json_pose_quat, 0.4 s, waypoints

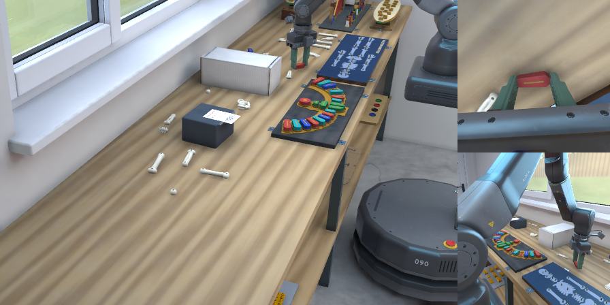R 570 34 18, 0 0 -100, -55 -84 0, 47. Base. Camera 28 2262 833, 30 -83 -47, -93 -36 3
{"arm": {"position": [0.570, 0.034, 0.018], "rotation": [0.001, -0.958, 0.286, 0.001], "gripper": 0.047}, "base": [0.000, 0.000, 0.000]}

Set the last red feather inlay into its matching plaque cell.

{"arm": {"position": [0.554, 0.053, 0.068], "rotation": [0.001, -0.957, 0.290, 0.000], "gripper": 0.039}}
